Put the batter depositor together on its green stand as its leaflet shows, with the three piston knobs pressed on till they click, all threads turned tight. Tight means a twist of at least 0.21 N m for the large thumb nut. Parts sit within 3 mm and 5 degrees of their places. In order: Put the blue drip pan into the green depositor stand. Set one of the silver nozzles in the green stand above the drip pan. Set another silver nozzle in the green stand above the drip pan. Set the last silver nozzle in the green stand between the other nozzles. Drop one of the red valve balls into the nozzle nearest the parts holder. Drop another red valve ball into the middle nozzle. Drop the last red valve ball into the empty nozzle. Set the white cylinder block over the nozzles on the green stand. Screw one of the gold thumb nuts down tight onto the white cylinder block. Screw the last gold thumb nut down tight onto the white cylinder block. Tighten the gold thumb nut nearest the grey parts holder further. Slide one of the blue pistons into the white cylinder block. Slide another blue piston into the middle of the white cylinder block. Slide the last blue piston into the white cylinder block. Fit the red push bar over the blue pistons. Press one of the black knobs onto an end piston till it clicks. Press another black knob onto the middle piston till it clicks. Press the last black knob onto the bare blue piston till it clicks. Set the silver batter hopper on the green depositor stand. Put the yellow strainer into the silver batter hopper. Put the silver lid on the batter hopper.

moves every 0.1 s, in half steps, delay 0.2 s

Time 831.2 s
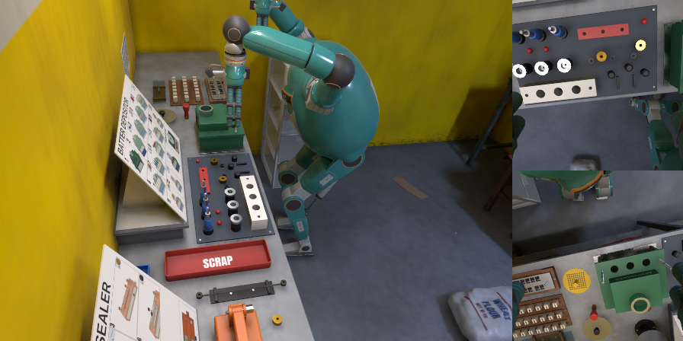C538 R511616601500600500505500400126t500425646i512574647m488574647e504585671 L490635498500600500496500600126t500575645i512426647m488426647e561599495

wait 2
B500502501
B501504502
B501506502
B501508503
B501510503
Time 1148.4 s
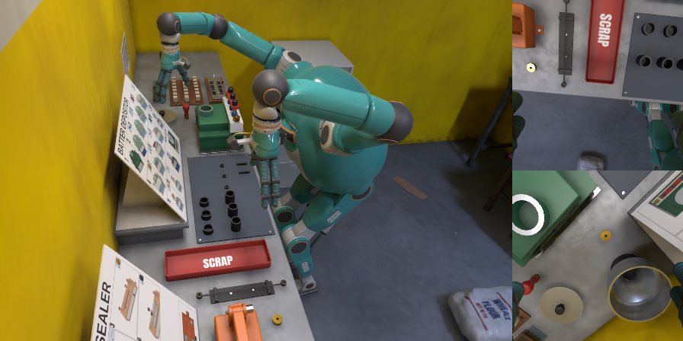C538 R435652556500600501452501412126t500425645i512574647m488574646e466615620 L510635418500600500474500597126t500575645i512426647m488426647e580599431

hold
hold
hold
R483504496
R463510493
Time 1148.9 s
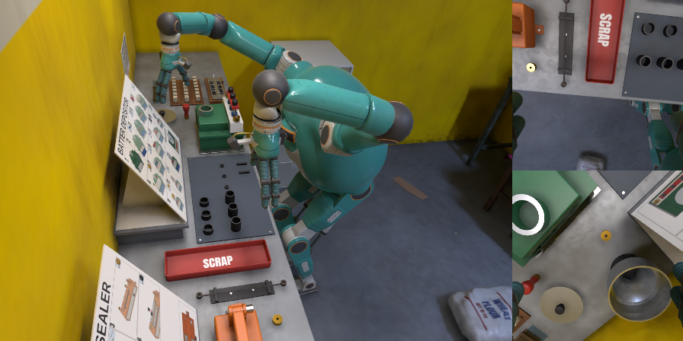C538 R435652556500600501452501412126t500425645i512574647m488574646e466615620 L510636418500600500474500597126t500575645i512426647m488426647e580599431

R448524491500498500500
R440536488
R431546487
R430550486499498501500
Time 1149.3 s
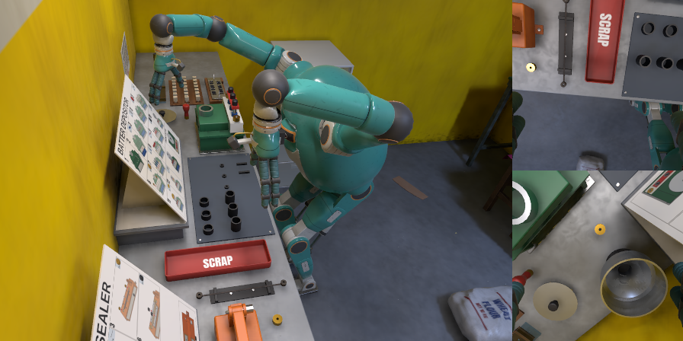C538 R426656554500600501452501412126t500425645i512574647m488574646e464618614 L510636418500600500474500597126t500575645i512426647m488426647e580599431

R438548489
R451542491
R465534494501498501500
R476528495
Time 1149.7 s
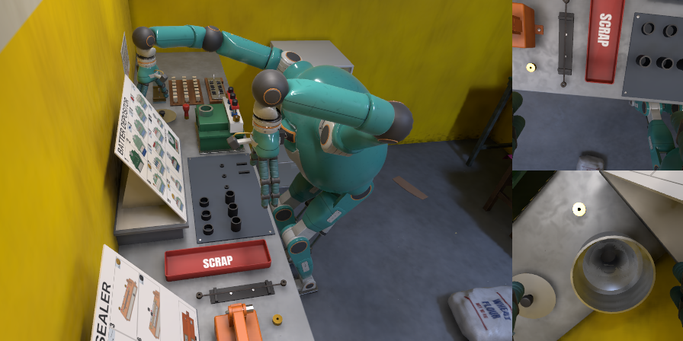C538 R412666551501600500453500412126t500425645i512574647m488574646e462624603 L510636418500600500474500597126t500575645i512426647m488426647e580599431

R486516497
hold
R500500500
hold
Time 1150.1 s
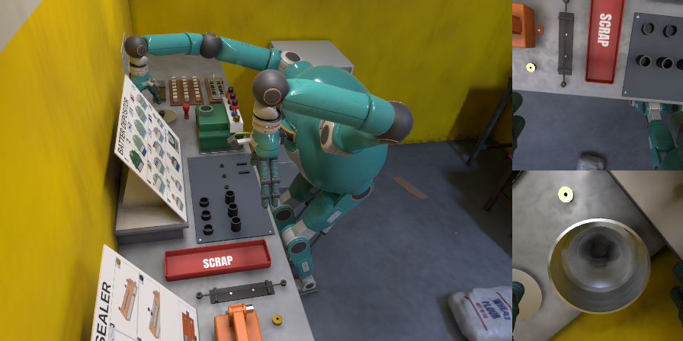C538 R407671550500600500454501411126t500425645i512574647m488574646e461627600 L510636418500600500474500597126t500575645i512426647m488426647e580599431

R501504499
R501520499
R501536499e498512513
R499540499e500512511
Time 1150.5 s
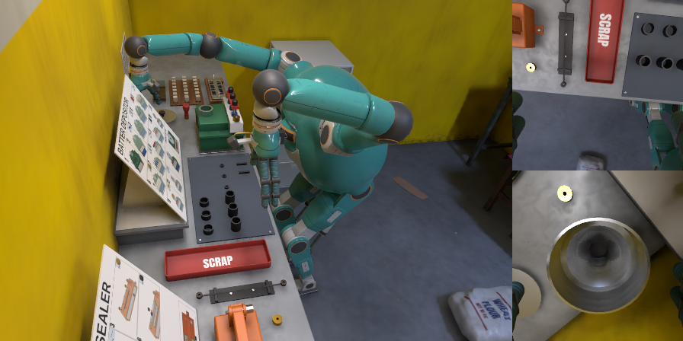C538 R408673550500600501454500411126t500425645i512574647m488574646e461627601 L510635418500600500474500597126t500575645i512426647m488426647e580599431

R499536501
R500530500
R500522500
R500512500499500501500
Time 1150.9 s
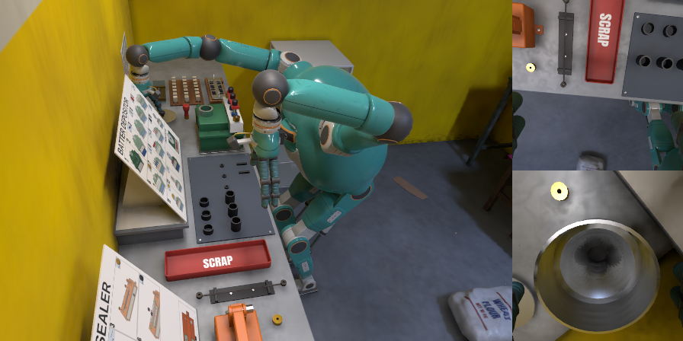C538 R408680550500600501454501411126t500425645i512574647m488574646e460630602 L510636418500600500474500597126t500575645i512426647m488426647e580599431

hold
hold
hold
Rt500505500i500495500m500495500
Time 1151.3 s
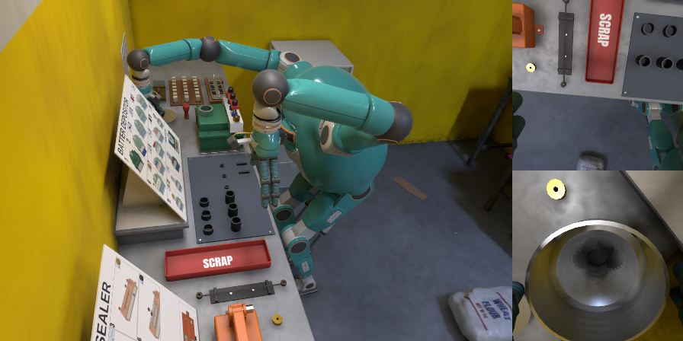C538 R408682550500600500454500411126t500427646i512571647m488571647e460631603 L510636418500600500474500597126t500575645i512426647m488426647e580599431

hold
Rt500505500m500495500
Rt500504500i500496500m500495500
Rt500504500i500496500m500495500
Ri500496500m500495500
Rt500503500i500497500m500496500
Rt500503500i500497500m500496500
Rt500503500i500497500m500501500
Rt500498500i500497499m500501500
Rt500502501i500499500m500497501
Rt500511502i500494501m500491501
Rt500519503i500489503m500485502
Rt500520502i500486502m500484501
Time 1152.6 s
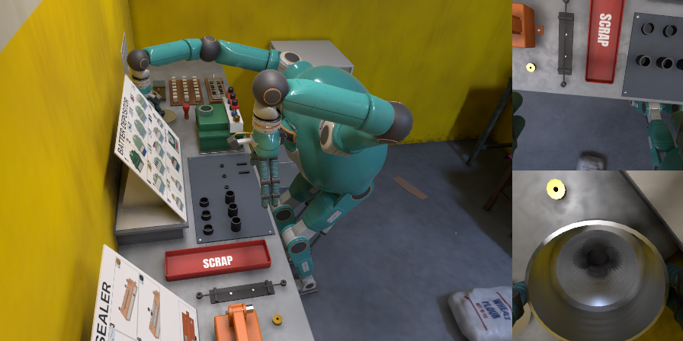C538 R408682550500600500454500411110t500435646i512562647m488562647e460631603 L510636418500600500474500597126t500575645i512426647m488426647e580599431

Rt500520502i500485502m500483502
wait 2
R500484500
R500464500
R501444499
R508432500
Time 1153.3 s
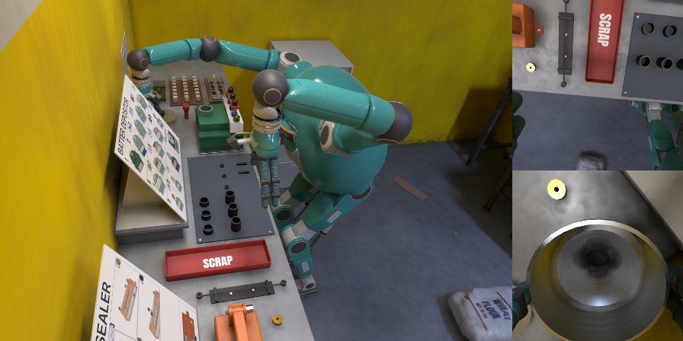C538 R408679550500600500454500411108t500437646i512562647m488561647e461630603 L510636418500600500474500597126t500575645i512426647m488426647e580599431

R535426511
R566426524e513454564
R589432532e519458586
R603436535499500499500e522464586
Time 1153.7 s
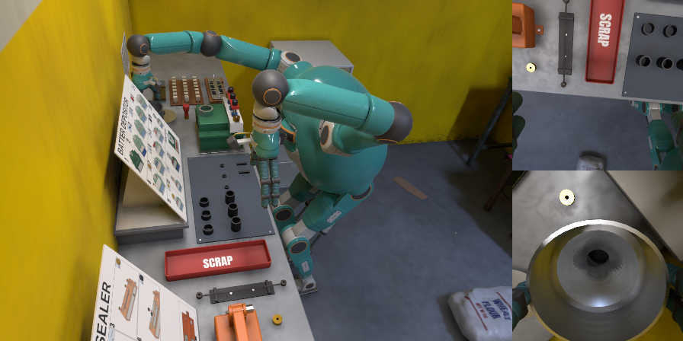C538 R413666551499600500454500411108t500437646i512562647m488561647e463622609 L510636418500600500474500597126t500575645i512426647m488426647e580599431

R609440538e526468582
R610444540e530470573
R607450537e531474566
R599458534e529476552
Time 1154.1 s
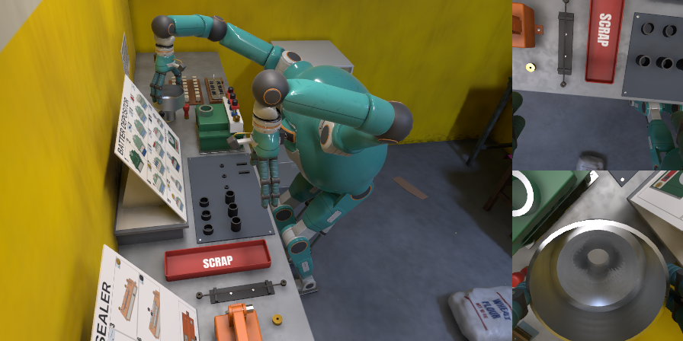C538 R435653560499600500454499411108t500437646i512562647m488561647e468615627 L510636418500600500474500597126t500575645i512426647m488426647e580599431

R584470529
R567480523
R549492518
R536502513500500497500
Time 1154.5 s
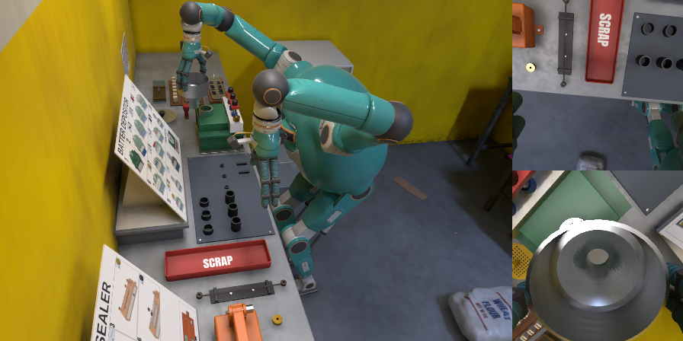C538 R455645567499600500454499411108t500437646i512562647m488561647e474611637 L510636418500600500474500597126t500575645i512426647m488426647e580599431

R520506506
hold
hold
hold
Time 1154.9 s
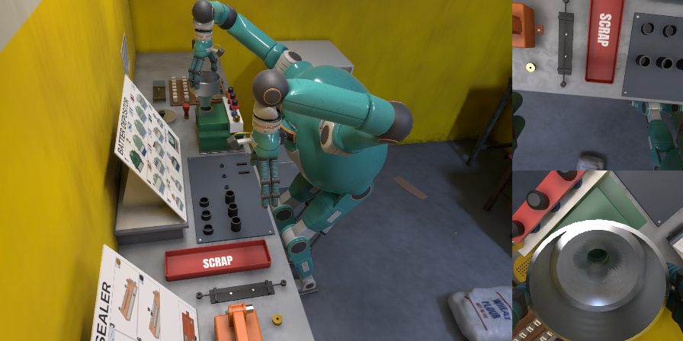C538 R461645569500600500454500411108t500437646i512562647m488561647e475611639 L510636418500600500474500597126t500575645i512426647m488426647e580599431

hold
R503502500500500497500
R501506501
R501508501
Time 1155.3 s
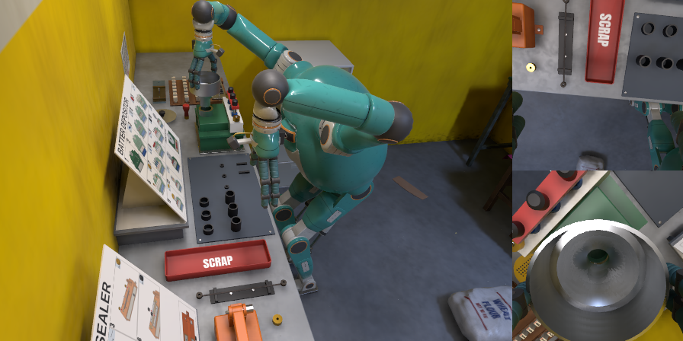C538 R461645569500600500454500411108t500437646i512562647m488561647e475611639 L510636418500600500474500597126t500575645i512426647m488426647e580599431

R501508501
R500510500
R500510500
R500508500
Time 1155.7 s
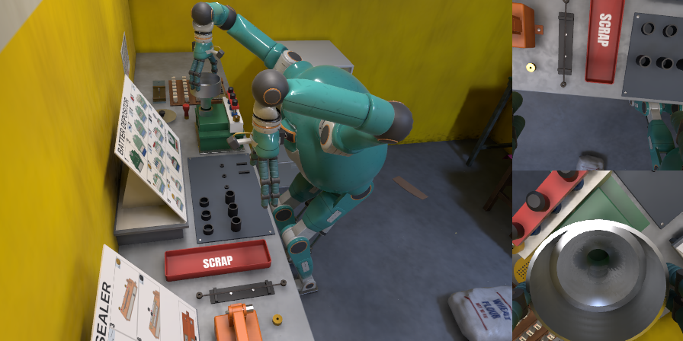C538 R461648570501600500454501411108t500437646i512562647m488561647e474612640 L510635418500600500474500597126t500575645i512426647m488426647e580599431

R500508500
R500510500
R500510500
R500508500
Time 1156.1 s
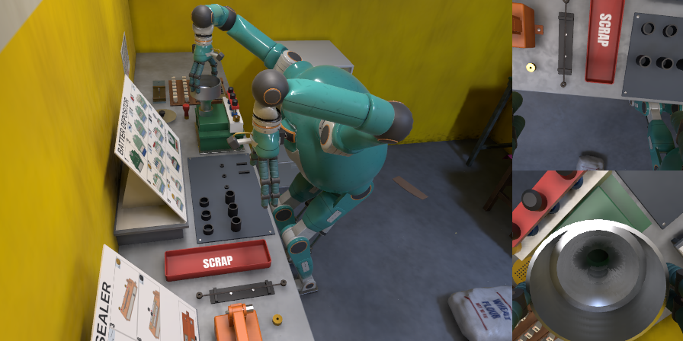C538 R461650570501600500454501411108t500437646i512562647m488561647e474613640 L510635418500600500474500597126t500575645i512426647m488426647e580599431

R500508500
R500510500
R500510500
R500508500
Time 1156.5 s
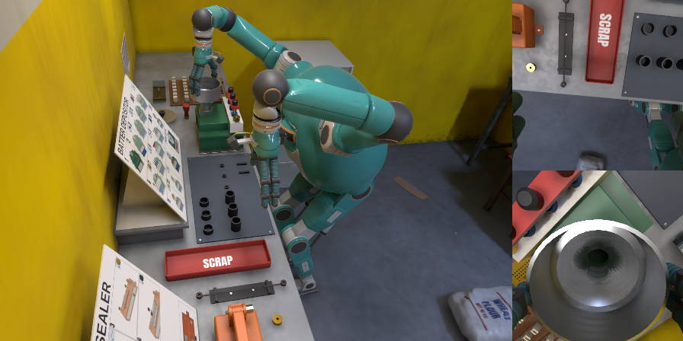C538 R461653570501600500454501411108t500437646i512562647m488561647e474614641 L510636418500600500474500597126t500575645i512426647m488426647e580599431

R500508500
R501508501
R501506501
R500504500
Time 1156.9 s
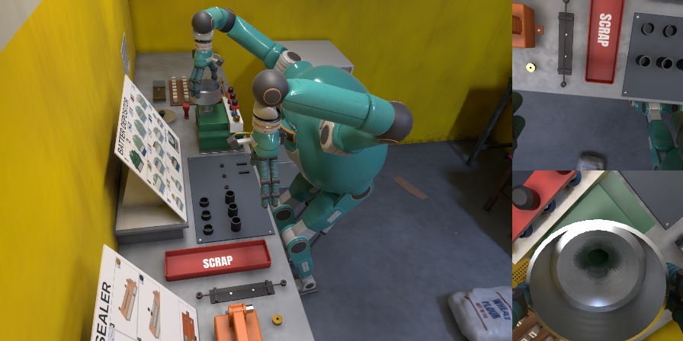C538 R461655570501600500454501411108t500437646i512562647m488561647e474615641 L510636418500600500474500597126t500575645i512426647m488426647e580599431

hold
R500498500
hold
hold
hold
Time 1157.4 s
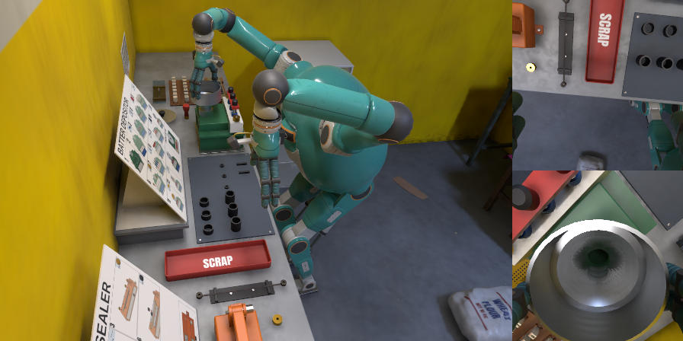C538 R461655570501600500454501411108t500436646i512562647m488561647e474615641 L510636418500600500474500597126t500575645i512426647m488426647e580599431

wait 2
R500500500t500517502i500486502m500485502
Rt500507501i500494501m500493501
Rt500499500i500501500m500501500
Rt500498500i500502500m500502500
Rt500498500i500503500m500503500
Rt500497500i500504500m500504500
Rt500491500i500509500m500509500
Ri500508500m500509500
hold
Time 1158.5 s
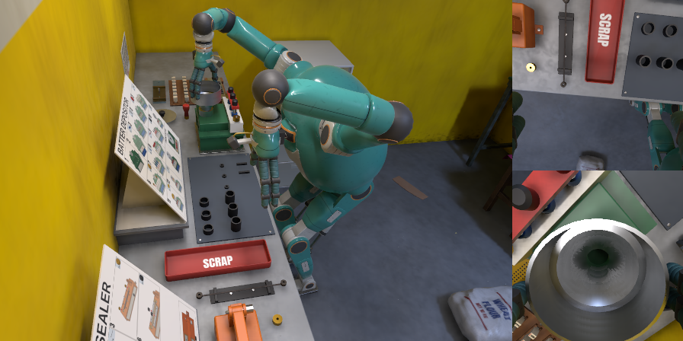C538 R461655570501600500454501411121t500430646i512568647m488568647e474615641 L510636418500600500474500597126t500575645i512426647m488426647e580599431

Rt500499500
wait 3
R501490499
R501478499
R499466499
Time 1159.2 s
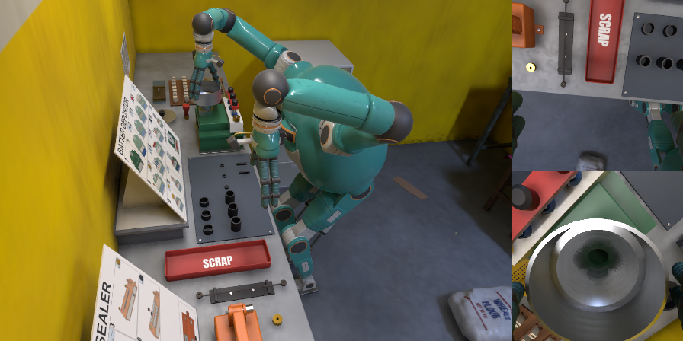C538 R461655570501600500454501411126t500425646i512574647m488574647e474615641 L510636418500600500474500597126t500575645i512426647m488426647e580599431

R500458500
R500468500
R500488500
R500498500
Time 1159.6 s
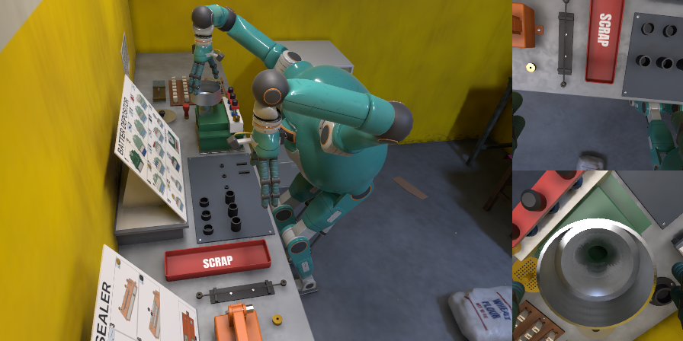C538 R461647570501600500454500411126t500425646i512574647m488574647e474612640 L510636418500600500474500597126t500575645i512426647m488426647e580599431

hold
Rt500502500i500499500m500498500
R503482503t500510500i500490500m500490500
R505458506t500512500i500489500m500488500e511478500
R520446525t500511499i500490499m500489499e528464515
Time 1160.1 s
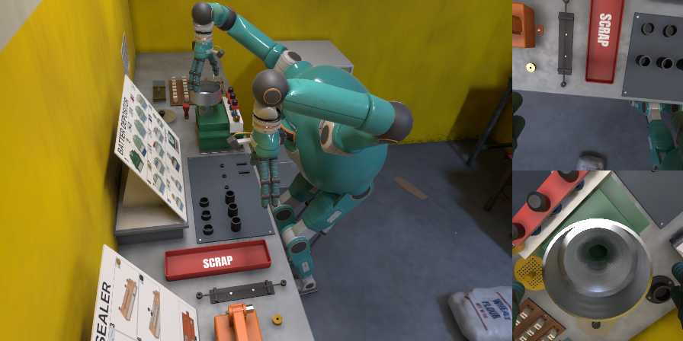C538 R461646570502600500454501411126t500426646i512572647m488573647e474612639 L510636418500600500474500597126t500575645i512426647m488426647e580599431

R535446550t500508499i500490499m500489499e538472538
R546468580t500506500i500490500m500489500e547496568
R551500605t500506500i500489500m500488500
R541534618t500506500i500488500m500487500
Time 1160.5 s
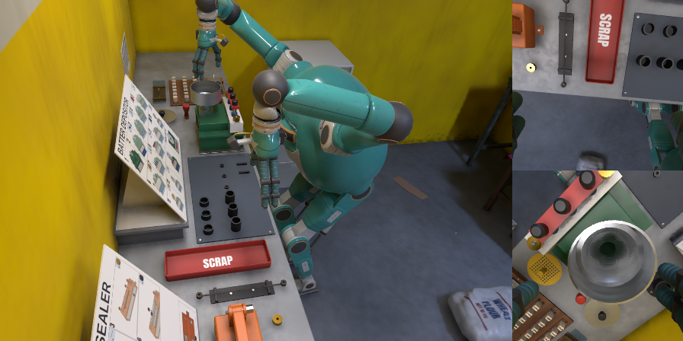C538 R468635580501600500454500411098t500441645i512556647m488555646e482607648 L510636418500600500474500597126t500575645i512426647m488426647e580599431

R524558617t500507500i500489500m500488500
R504578605t500508500i500488500m500488500
R488594593t500508500i500488500m500488500
R477606578501500501500t500509500i500488500m500488500
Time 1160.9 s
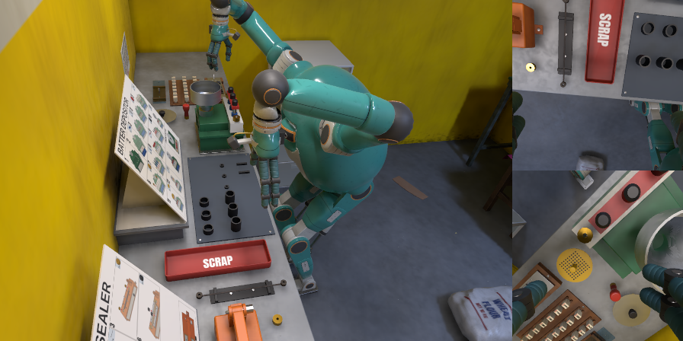C538 R473644602501600499454500411079t500448646i512544647m488543646e498617669 L510636418500600500474500597126t500575645i512426647m488426647e580599431

R470612565t500509500i500488500m500488500
R471612548t500509500i500488500m500488500
R476606533t500511500i500488500m500490500
R482590519t500512500i500494500m500495500
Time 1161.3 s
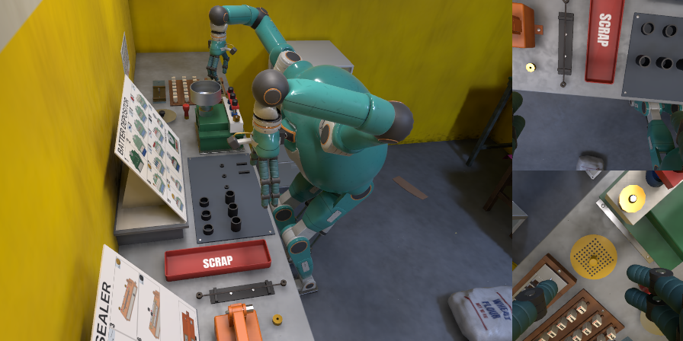C538 R468668618501600500454500411055t500458646i512530647m488529647e512623678 L510635418500600500474500597126t500575645i512426647m488426647e580599431

R490572509t500512500i500495500m500496500
R496554504t500512500m500498500
R499542501t500503499i500495499m500496499
R500526500t500501500i500499500m500499500
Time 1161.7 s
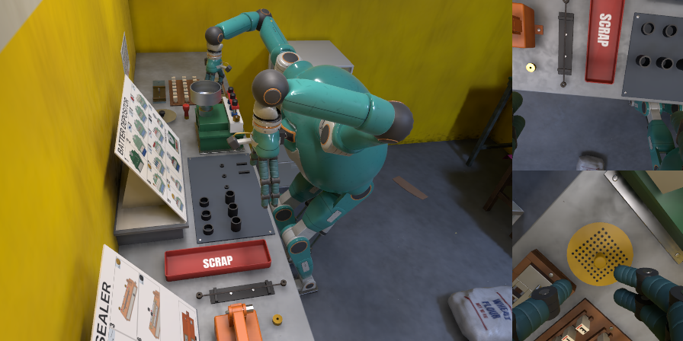C538 R465686622501600500454500411033t500472646i512522647m488521647e513624679 L510636418500600500474500597126t500575645i512426647m488426647e580599431

R500510500t500503499i500498499m500499499
Rt500510497i500495498m500495498
R500500500t500501500i500501500m500501500
Rt500501500i500500501m500500501
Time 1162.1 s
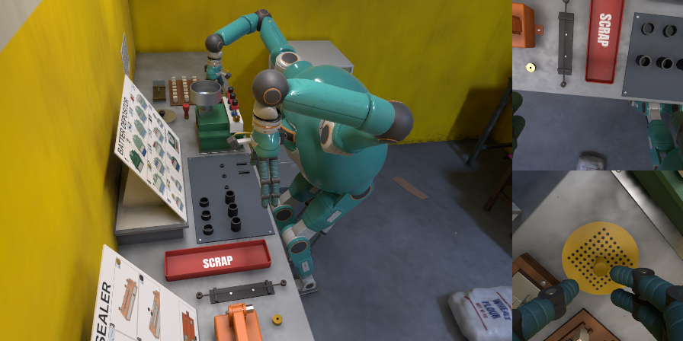C538 R464691622500600500454500411025t500476645i512519646m488519646e513624679 L510636418500600500474500597126t500575645i512426647m488426647e580599431

R500502500t500498502i500503502m500503502
R500506500i500502501m500502501
R499510499501500501500
R499512499
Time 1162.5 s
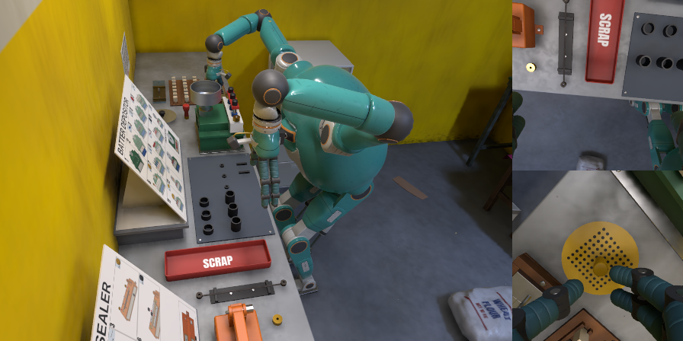C538 R464691622500600500454500411024t500479645i512519647m488519647e512624679 L510636418500600500474500597126t500575645i512426647m488426647e580599431

R499512499
R500512500
R500518500
R500524500
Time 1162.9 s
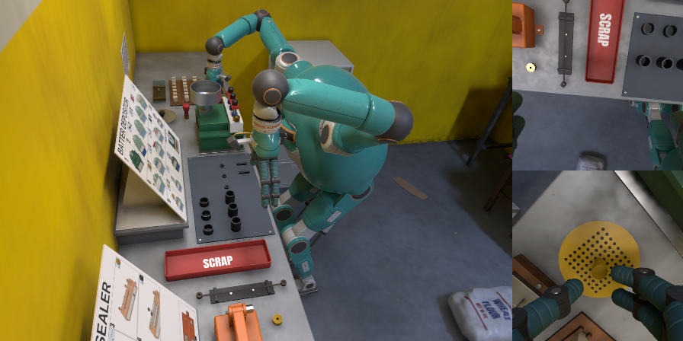C538 R464694621500600500454500411024t500479646i512520647m488520647e512624679 L510636418500600500474500597126t500575645i512426647m488426647e580599431

R500526500
R500526500
R500524500
R500518500
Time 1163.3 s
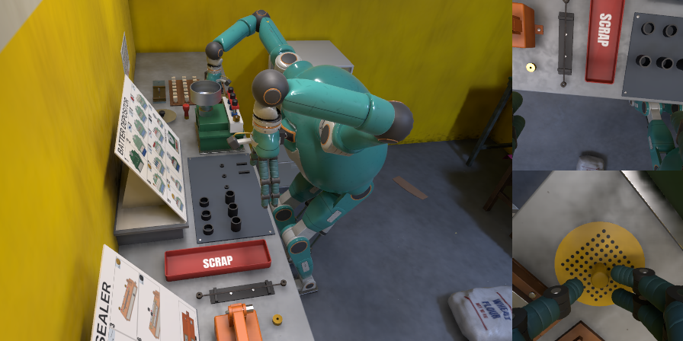C538 R464699621500600500454500411024t500479646i512520647m488520647e511625678 L510636418500600500474500597126t500575645i512426647m488426647e580599431

R500512500
hold
hold
Rt500502500i500497500m500498500
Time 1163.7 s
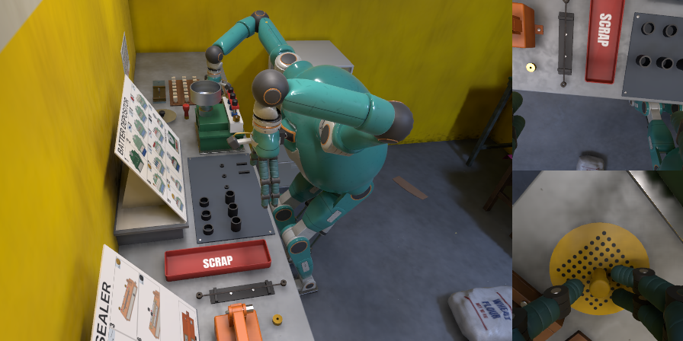C538 R464702621500600500454500411024t500479646i512520647m488520647e510625678 L510635418500600500474500597126t500575645i512426647m488426647e580599431

Rt500506500i500494500m500495500
Rm500495500
Rt500506500i500494500m500495500
Rt500506500i500494500m500494500
Rt500503500i500493499m500495500
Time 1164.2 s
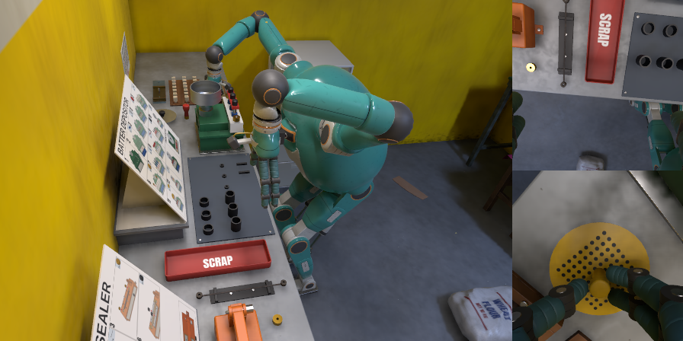C538 R464702621500600500454500411014t500484646i512514647m488515647e510625678 L510636418500600500474500597126t500575645i512426647m488426647e580599431

Rt500500499i500499499m500494500
Rm500494500
Rt500506498i500494498m500498499
Rt500512496i500491497m500496497
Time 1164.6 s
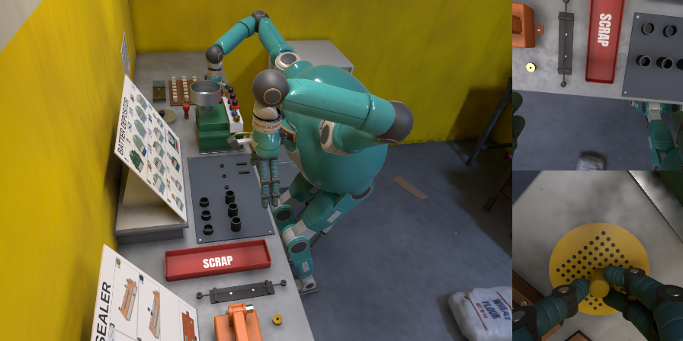C538 R464702621500600500454500411011t500484646i512513647m488510647e510625678 L510636418500600500474500597126t500575645i512426647m488426647e580599431

Rt500513496i500490497m500495497
Rm500494497
hold
hold
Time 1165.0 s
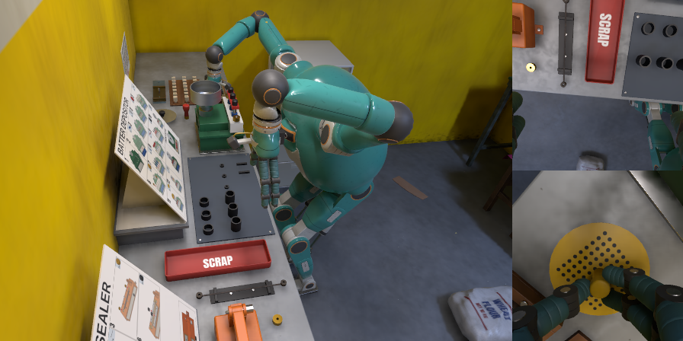C538 R464702621500600500454500411008t500487646i512512647m488510647e510625678 L510636418500600500474500597126t500575645i512426647m488426647e580599431

R500484500
R500466500
R500450500
R499438499
R499418496
